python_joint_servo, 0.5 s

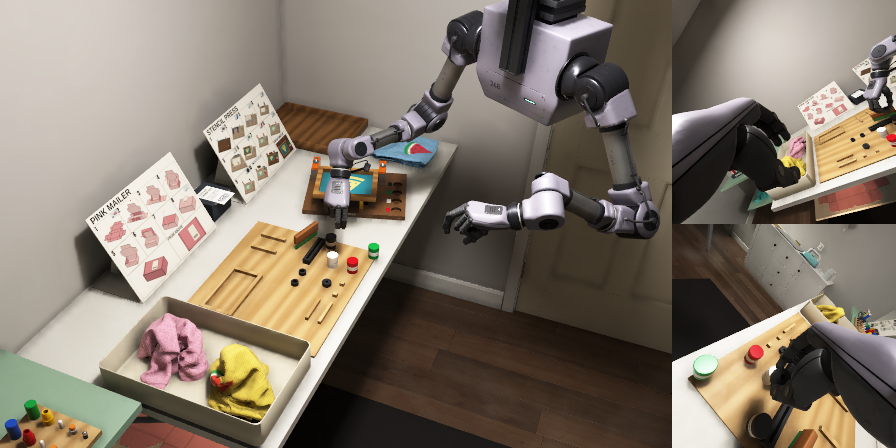R joints -7 23 99 49 -65 -50, 407 -319 143, 1 -1 -100, 68 74 0, 22, tips 15 27 124, 22 65 125, 5 65 125, -12 43 56, -28 40 51. L joints -9 31 136 64 -57 -25, 433 181 411, 34 -41 -84, -54 65 -54, 40, tips 15 -19 124, 23 -74 126, 5 -74 125, -11 -40 66, -27 -38 59. Torso joints 763. Base. Camera 1511 1119 1450, -49 -65 -59, -80 60 1
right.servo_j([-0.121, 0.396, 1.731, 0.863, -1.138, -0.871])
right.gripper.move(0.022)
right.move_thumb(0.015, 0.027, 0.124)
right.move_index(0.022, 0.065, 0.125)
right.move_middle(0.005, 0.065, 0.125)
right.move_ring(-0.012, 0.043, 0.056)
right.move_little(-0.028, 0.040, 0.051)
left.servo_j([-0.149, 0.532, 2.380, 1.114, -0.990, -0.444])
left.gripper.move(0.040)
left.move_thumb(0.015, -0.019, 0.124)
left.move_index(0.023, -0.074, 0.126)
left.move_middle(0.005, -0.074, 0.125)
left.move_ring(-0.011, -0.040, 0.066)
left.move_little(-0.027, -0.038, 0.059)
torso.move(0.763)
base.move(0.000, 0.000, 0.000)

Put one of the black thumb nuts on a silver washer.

right.servo_j([-0.184, 0.661, 1.668, 1.301, -1.435, -1.561])
right.gripper.move(0.008)
right.move_thumb(0.016, 0.040, 0.121)
right.move_index(0.021, 0.058, 0.124)
right.move_middle(0.005, 0.059, 0.123)
right.move_little(-0.027, 0.040, 0.051)
left.servo_j([-0.149, 0.532, 2.380, 1.111, -0.990, -0.444])
left.move_thumb(0.015, -0.020, 0.124)
left.move_ring(-0.012, -0.040, 0.066)
